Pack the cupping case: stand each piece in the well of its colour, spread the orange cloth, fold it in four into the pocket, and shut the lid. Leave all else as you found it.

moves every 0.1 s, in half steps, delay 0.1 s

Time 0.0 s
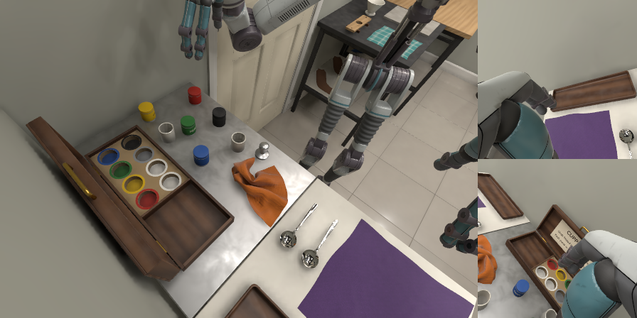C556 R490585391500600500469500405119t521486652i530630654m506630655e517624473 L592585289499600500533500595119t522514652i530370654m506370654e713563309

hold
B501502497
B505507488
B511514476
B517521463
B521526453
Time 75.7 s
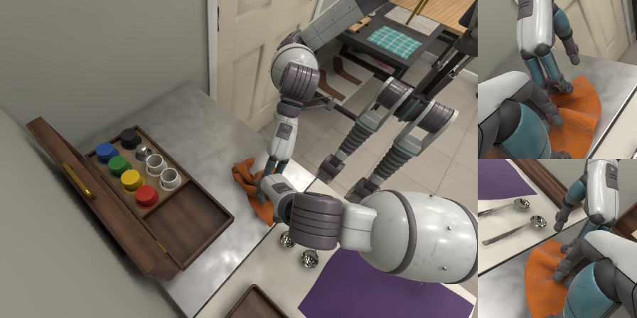C556 R542657345501600502464502407050t521523654i530594655m505594655e570640474 L535657313500600499536499407040t521472653i530412655m506412654e651594277

R494540494498498501500t500504500i500495500m500494500 L493542508
R497532495t500502499i500497499m500498499 L499536503
R498518497498500501500t500507499i500494499m500497499 L502520499
Rt500501500i500499500m500499500
Rt500503500i500497500m500498500
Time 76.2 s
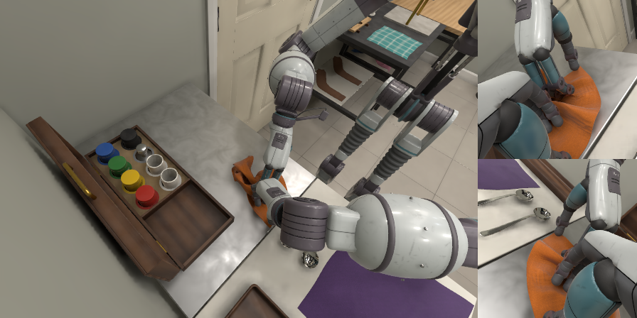C556 R541664343501600501465501407037t522530653i530586654m505588654e572641475 L534664314500600499536499407040t521472653i530412655m506412654e649597279

Rt500498500i500502500m500500501
Rt500499500
R500504500m500501500 L500504500
R500508500 L500508500
R500512500 L500512500
R500512500 L500512500
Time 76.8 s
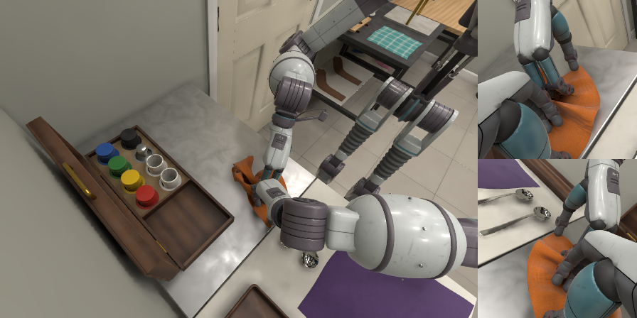C556 R541665343501600501464501407040t521528653i530588654m505588654e573641475 L534665314500600499536499407040t521472653i530412654m506412654e649598280

R500514500 L500516500
R500514500
Rm501501500 L499514498499500498500
Ri500500501
hold
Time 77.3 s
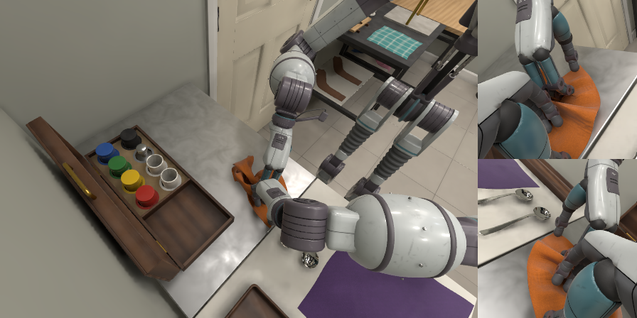C556 R541665343500600500464500407040t521528653i530588654m506588654e573641475 L534665315500600499536499407040t521473653i530412654m506412654e649598280

Ri499500501 Lt501499500i501499501m499499501
hold
Rt500501500i500499500m500499500 Lt501497500i501500501m500501501
Rt501505500i500495500m500496500 L499512498t500495500i500504500m500504500
R498512501 Lt500495500i500505500m500505500
R498510501502500499500m500496500 L501512497499500498500t500495500i500506500m500505500
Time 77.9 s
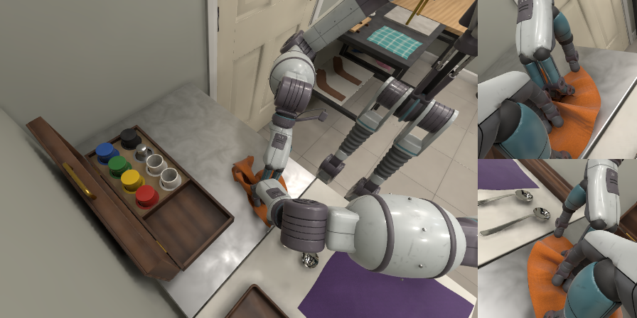C556 R541665343501600499464500407036t521530653i529587655m506586654e573641475 L534665315500600500536500407035t521470653i530414655m506414654e649598280

Rt500504500i500495500m500496500 L501510497t500496500i500505500m500505500
Ri500495500m500496500 Lt500496500i500505500m500505500
Rt500503500i500495500m500496500 Lt500496500i500505500m500505500
Rt500503500i500495500m500496500 Lt500496500i500505500m500505500
R500512500t500504500i500495500m500496500 L499512498t500495500i500505500m500505500
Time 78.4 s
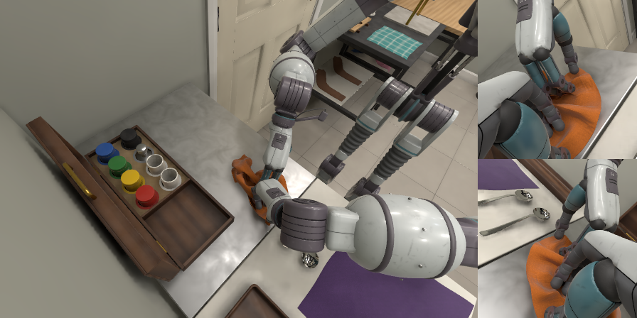C556 R541665343501600499464499407025t521535653i529581655m506580654e573641476 L534665314501600500536499407022t521465653i530422655m506422654e649598280

Ri500495500m500496500 Lt500495500i500505500m500505500
Rt500504500i500495500m500496500 Lt500495500i500505500m500505500
Rt500504500i500495500m500496500 L500514500t500495500i500505500m500505500
Rt500504500i500495500m500496500 Lt500495500i500505500m500505500
R498514501t500504500i500495500m500495500 Lt500495500i500505500m500505500
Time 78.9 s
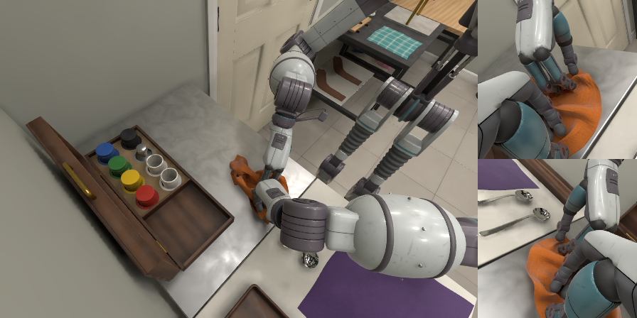C556 R541665343501600499464500407014t521539653i529574655m506574654e573641475 L534665314501600499536499407008t521459653i530430655m506430654e649598280

Rt500505500i500495500m500495500 Lt500495500i500505500m500505500
Rt500505500i500495500m500495500 Lt500494500i500505500m500505500
Rt500505500i500495500m500495500 Lt501499500i500505500m500505500
Rt500506500i500494500m500495500 Lt501497499i500503499m500501500
R497512499t500507500i501494500m500495500 Lt501490497i500506498m500502499
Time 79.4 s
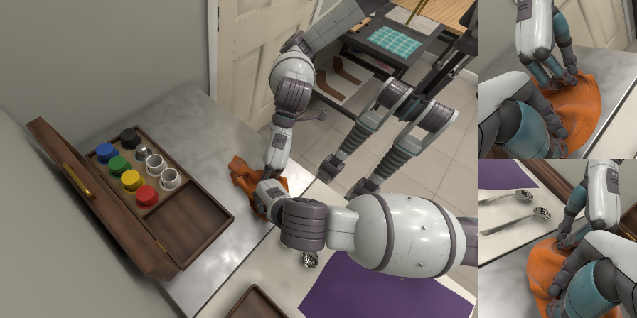C556 R542665343501600500464500407003t521543654i529566655m506567655e573641475 L534665314501600499536499407000t521455654i530436655m505437655e649598280

Rt500508499i501494499m500495500 L499514498500500500500t502483495i499510496m501504498
Rm500496500 Lt502479493i499512495m501505497
Rt501512497i499493498m500497499 Lt502481494
Rt501519494i499489496m500495497
R499512498502500499500t502524492i498486494m500494496 L500514500499500498500m500504498
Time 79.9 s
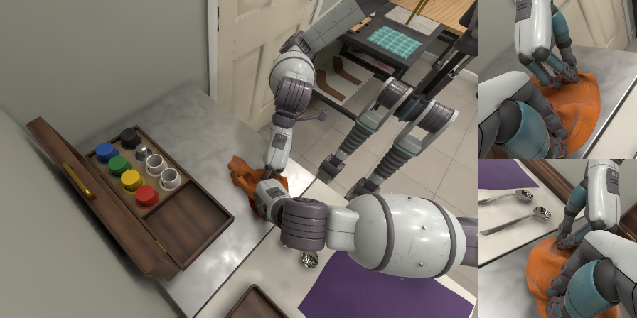C556 R542665343501600500464501407000t521544655i530563655m506563655e573641475 L534665314500600499536499407000t521454653i530436655m506438654e649598280

hold
hold
hold
R497496499 L499498498
R496480500 L499482498
R495460498 L497462499
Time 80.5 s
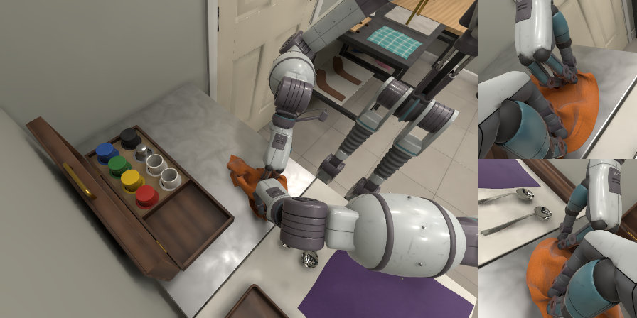C556 R542664344502600502464502407000t521545654i528564655m506563654e572641474 L534664314501600498536498407000t521453653i530435655m506438654e649598279

R497448499 L498448501
R501454502 L501454502
R501466502 L502468499
R500484500 L500484500
hold
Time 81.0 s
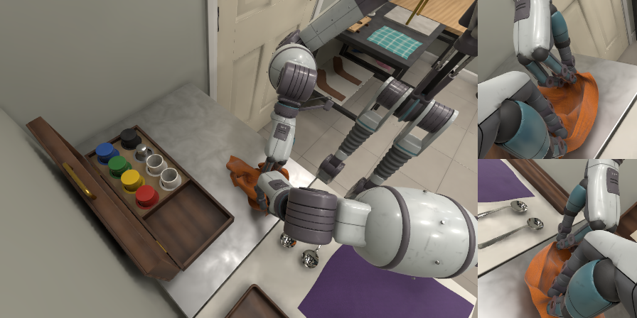C556 R541653343501600501464501407000t521545654i528564655m506563654e568639472 L534653314501600498536498407000t521453653i530435655m506438654e649594277

R500504500 L500504500
hold
hold
hold
hold
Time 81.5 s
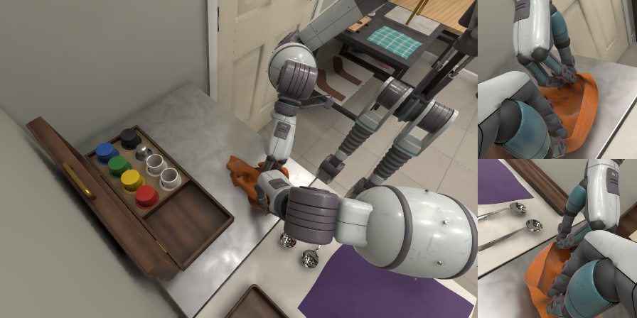C556 R541653343501600501464501407000t521545654i528564655m506563654e567639472 L533653314501600498536498407000t521453653i530435655m506438654e649594277

R501506502 L501506502
L501506502
hold
hold
R490484499500496500500 L500480500500482500500
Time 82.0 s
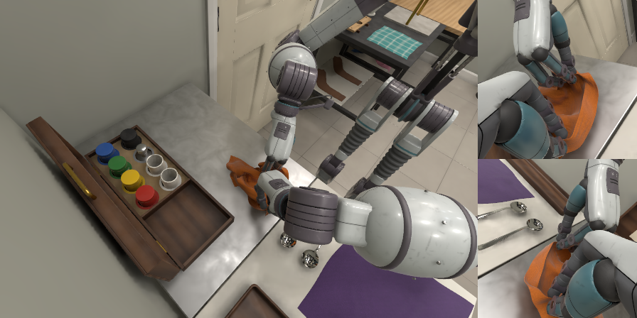C556 R541653343501600501464501407000t521545654i528564655m506563654e568639473 L534653314501600498536498407000t521453653i530435655m506438654e649594277

R477464497500494500500 L497456499500462500500e530484472
R462440494500490500500 L495434496500448500500e538474462
R453430494500488500500 L494430497501442502500e539472464
R440422492500486500500 L494428497501438502500
R435420491500484500500 L491424496501436502500
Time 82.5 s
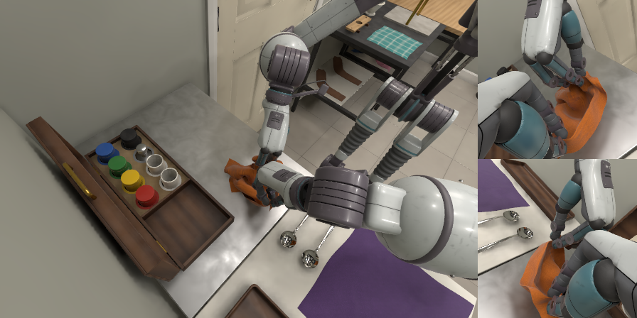C556 R531639342500600501473501404000t521545654i528564655m506563654e556632468 L532638313502600499572498430000t520453653i530435655m506438654e658588269

R432420490500484500500 L490424494500436500500
R432422493500484500500 L490426494500436500500
R432420490499484498500e447458459 L490422494500436500500
R432420490500484500500 L491424496501436502500
R433422487500484500500 L487428494501436502500
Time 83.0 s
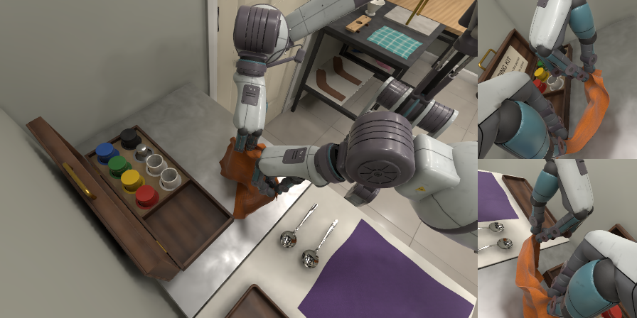C556 R514619340500600501487501401000t521545654i528563655m506562654e542621459 L530619312502600500598498479000t520453653i530435655m506438654e660580265

R429424485500486500500 L484432488500436500500
R428432474500486500500 L478438482500436500500e466466505
R425438464500488500500 L472444475497440499500
R424450451500492500500 L461450460497462499500
R425460441 L448452444
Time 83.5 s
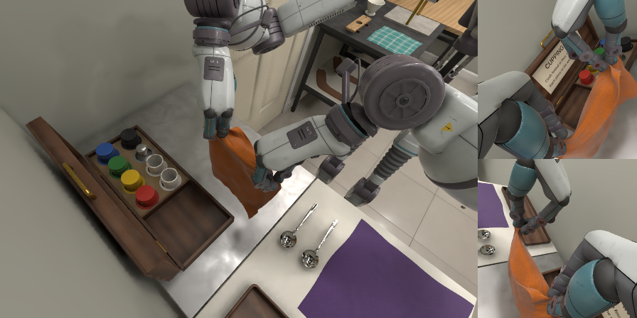C556 R496601332501600501498501400000t521545654i528563655m506562654e530608444 L524603307502600501596498528000t519453653i530435655m506438654e652572266

R428472433 L437462430500498500500
R434478432 L433472426e462468514
R445486444 L441484437e467474514
R460492458 L456488454498500501500
R479496480 L478496478
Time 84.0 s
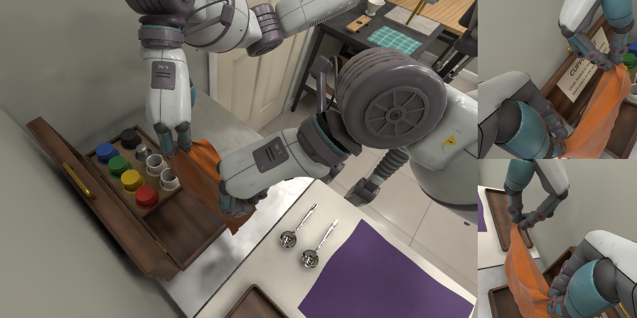C556 R481596317501600502499502400000t521545654i528564655m506562654e525598426 L509596291502600501595498530000t519453653i530435655m506438654e643565270

L493500492
hold
hold
hold
hold
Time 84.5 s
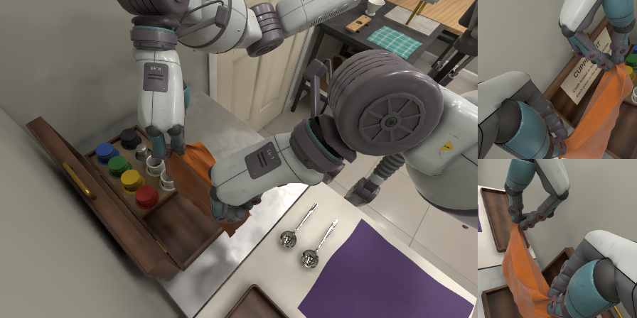C556 R480596316500600501498501400000t521545654i528564655m506562654e525598426 L508596290502600501595498530000t519453653i530435655m506438654e643565270

hold
R497500499 L499498498
R497498499
hold
hold
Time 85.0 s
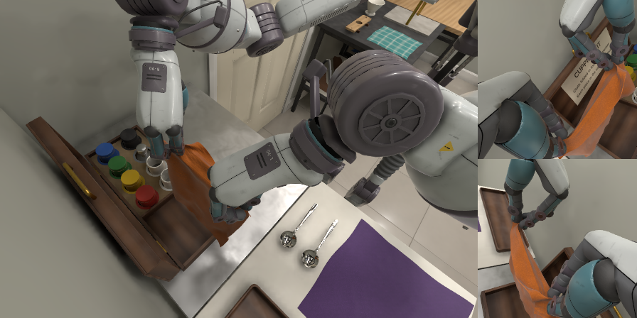C556 R480595316500600501498501400000t521545654i528564655m506562654e525598425 L508596290502600501596498530000t519453653i530435655m506438654e643564270

hold
hold
hold
L500500500
hold
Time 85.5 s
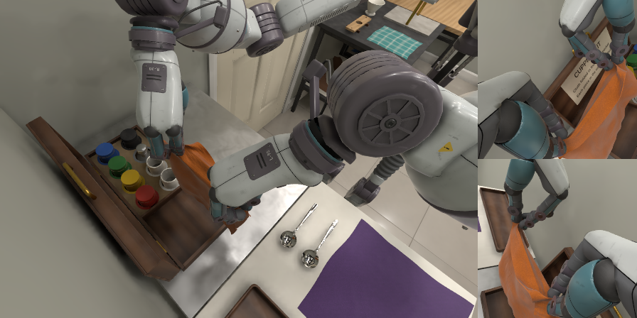C556 R480596316500600501498501400000t521545654i528564655m506562654e525598425 L508596290502600501596498530000t519453653i530435655m506438654e643565270

hold
hold
hold
hold
hold
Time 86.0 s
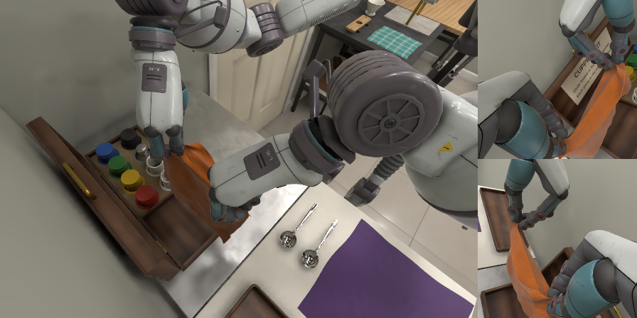C556 R480596316500600501498501400000t521545654i528564655m506562654e525598425 L508596290502600501596498530000t519453653i530435655m506438654e643565270

hold
hold
hold
hold
hold
